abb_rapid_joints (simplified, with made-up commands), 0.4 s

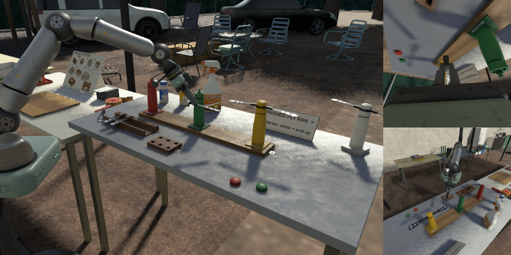R joints -48 37 -43 85 18 34 7, 700 181 183, 57 -7 -82, 2 100 -6, 10. Torso joints 501. Base. Camera 684 -920 566, 1 91 -41, 100 -1 0
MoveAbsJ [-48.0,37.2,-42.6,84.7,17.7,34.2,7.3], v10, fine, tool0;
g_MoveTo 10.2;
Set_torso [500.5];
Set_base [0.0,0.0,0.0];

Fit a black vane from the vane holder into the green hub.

MoveAbsJ [-59.4,46.0,-57.6,74.9,13.2,44.7,32.7], v150, fine, tool0;
g_MoveTo 7.0;
Set_base [-0.1,0.1,0.0];
